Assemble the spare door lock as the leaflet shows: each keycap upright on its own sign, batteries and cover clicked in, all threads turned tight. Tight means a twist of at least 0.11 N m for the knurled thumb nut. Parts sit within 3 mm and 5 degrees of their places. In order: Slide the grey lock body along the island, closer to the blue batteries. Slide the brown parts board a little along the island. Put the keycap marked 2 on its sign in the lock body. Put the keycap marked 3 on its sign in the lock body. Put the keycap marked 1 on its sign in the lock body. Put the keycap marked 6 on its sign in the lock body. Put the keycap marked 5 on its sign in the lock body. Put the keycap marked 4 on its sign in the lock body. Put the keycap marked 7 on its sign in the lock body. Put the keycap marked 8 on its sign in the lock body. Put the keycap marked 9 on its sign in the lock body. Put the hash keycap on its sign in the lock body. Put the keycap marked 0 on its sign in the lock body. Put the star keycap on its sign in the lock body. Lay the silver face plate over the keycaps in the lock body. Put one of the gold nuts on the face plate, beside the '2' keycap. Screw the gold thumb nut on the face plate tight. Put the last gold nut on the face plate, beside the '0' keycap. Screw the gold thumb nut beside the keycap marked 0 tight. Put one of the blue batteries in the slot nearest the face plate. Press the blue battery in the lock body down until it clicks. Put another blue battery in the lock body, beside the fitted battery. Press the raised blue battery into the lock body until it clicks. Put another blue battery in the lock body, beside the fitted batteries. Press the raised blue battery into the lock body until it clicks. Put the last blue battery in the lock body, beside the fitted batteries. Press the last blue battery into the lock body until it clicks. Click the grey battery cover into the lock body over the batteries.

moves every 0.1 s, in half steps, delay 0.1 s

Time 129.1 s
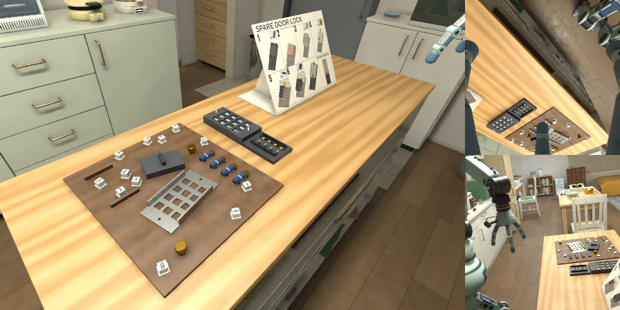C539 R621543386500600500457500410142t500418647i571541647m429541647e624452304

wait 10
B502502497
B509507490
B518513481
B527520472
B533525465
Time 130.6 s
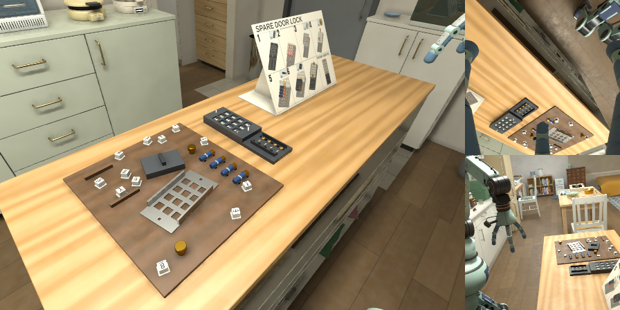C539 R619543385499600500453500412142t500418647i571541647m429541647e620452303

B539528459
B543530455
B544531454
B542531455
B539529457
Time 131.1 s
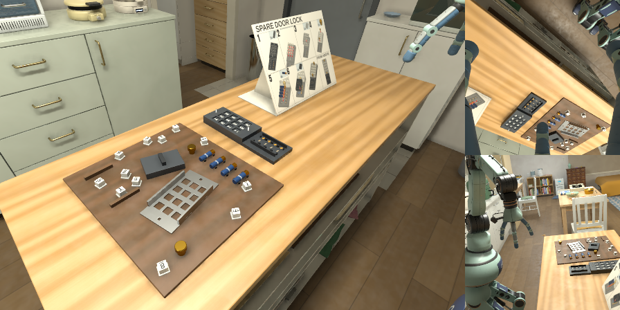C539 R608543382500600500439500421142t500418647i571541647m429541647e597452301

B536526461
B529521469
B522516476
B514510485
hold
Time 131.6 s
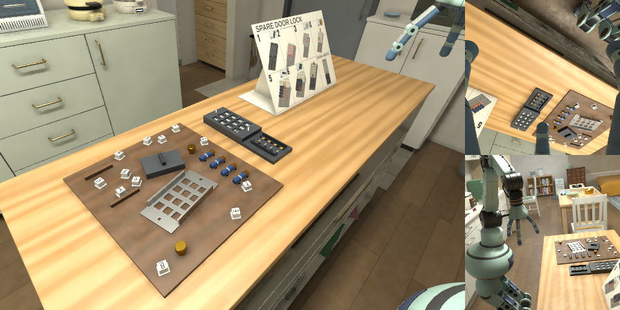C539 R600543381500600500430500429142t500418647i571541647m429541647e578452302

hold
hold
hold
hold
hold
